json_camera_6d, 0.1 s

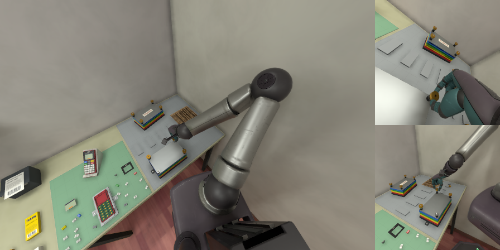R -82 84 786, 1 60 80, -56 -66 50, 8, tips 16 31 124, 16 64 125, 7 45 63, -10 42 56, -22 42 51. Base. Camera 1640, 0 -61 -80
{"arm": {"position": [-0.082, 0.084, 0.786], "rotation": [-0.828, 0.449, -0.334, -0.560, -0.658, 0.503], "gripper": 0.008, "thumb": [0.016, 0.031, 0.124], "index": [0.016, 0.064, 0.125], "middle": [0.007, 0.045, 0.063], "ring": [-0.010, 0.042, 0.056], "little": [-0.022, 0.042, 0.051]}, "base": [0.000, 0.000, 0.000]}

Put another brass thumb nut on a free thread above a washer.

{"arm": {"position": [-0.083, 0.087, 0.790], "rotation": [-0.828, 0.450, -0.334, -0.560, -0.658, 0.503], "gripper": 0.000, "thumb": [0.017, 0.046, 0.119], "index": [0.018, 0.049, 0.120], "middle": [0.007, 0.045, 0.063], "ring": [-0.010, 0.042, 0.057], "little": [-0.021, 0.041, 0.051]}, "base": [0.000, 0.000, 0.000]}
